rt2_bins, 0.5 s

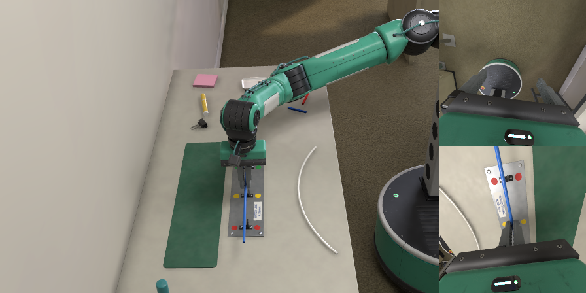R 525 -750 874, 0 0 -100, 1 -100 0, 5. L 494 -83 933, 0 0 -100, 0 -100 0, 110. Camera 1659 -660 1840, -80 -10 -60, -7 99 -8

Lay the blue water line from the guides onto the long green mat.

0 128 118 128 127 128 128 255 128 128 128 128 128 128 0
